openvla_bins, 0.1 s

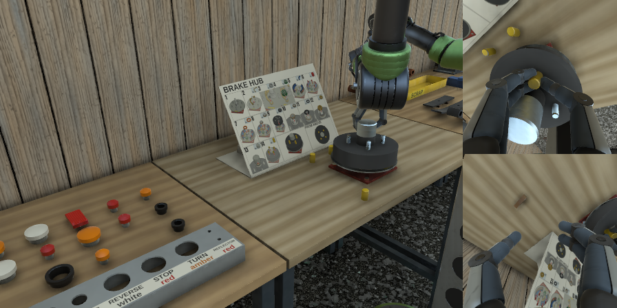R 492 -251 1454, 4 90 42, -2 43 -90, 59, tips 0 -39 145, 12 38 146, -12 37 146. L 427 -74 1308, -15 89 44, 99 12 9, 4, tips 0 7 140, 12 -14 146, -12 -13 146. Base. Camera 618, -5 -90 -43

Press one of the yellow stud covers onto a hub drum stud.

128 128 128 128 128 128 121 128 128 128 128 128 128 128 128 128 128 126 128 128 128 128 0 128 128 128 128 128 128 128 128 128 128 128 128
